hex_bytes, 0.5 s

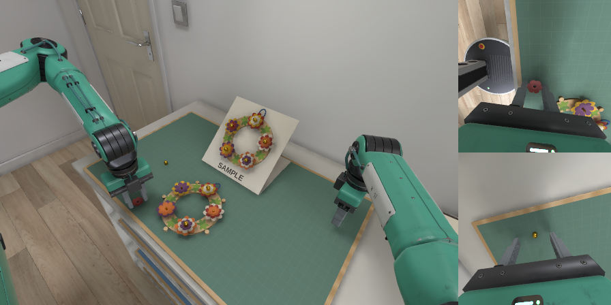R 306 525 371, 0 100 0, -69 0 -72, 64. L -257 540 421, 0 100 1, 78 0 63, 32. Base. Camera 574, 1 65 76, 100 -1 0

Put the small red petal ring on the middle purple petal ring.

8017FD8038008008006AF6CBC3666C8027FAB13B87800800800
